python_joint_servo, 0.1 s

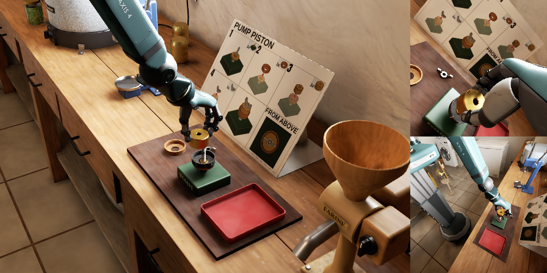R joints 0 66 86 -9 0, 695 12 156, -1 0 -100, 100 0 -1, 40, tips 15 15 124, 21 70 125, 4 71 126. Torso joints 937. Camera 134 -747 803, 50 65 -57, 80 -60 0
arm.servo_j([0.003, 1.159, 1.505, -0.162, 0.000])
arm.gripper.move(0.040)
arm.move_thumb(0.015, 0.015, 0.124)
arm.move_index(0.021, 0.070, 0.125)
arm.move_middle(0.004, 0.071, 0.126)
torso.move(0.937)

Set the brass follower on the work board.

arm.servo_j([-0.056, 1.137, 1.589, -0.225, 0.002])
arm.gripper.move(0.026)
arm.move_thumb(0.017, 0.048, 0.115)
arm.move_index(0.020, 0.049, 0.119)
arm.move_middle(0.005, 0.057, 0.121)
